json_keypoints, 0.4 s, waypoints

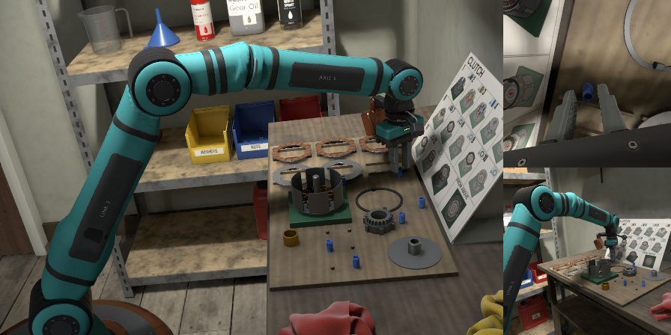R 932 60 46, 0 0 -100, -96 -29 1, 26. Camera 402 -1146 793, 12 87 -48, 97 -20 -13
{"arm": {"points": [932.4, 61.0, 165.9, 953.9, 67.1, 45.8, 909.9, 53.9, 46.1]}}

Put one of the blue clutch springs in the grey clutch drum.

{"arm": {"points": [932.1, 60.9, 157.5, 953.6, 67.1, 37.4, 909.6, 53.8, 37.7]}}
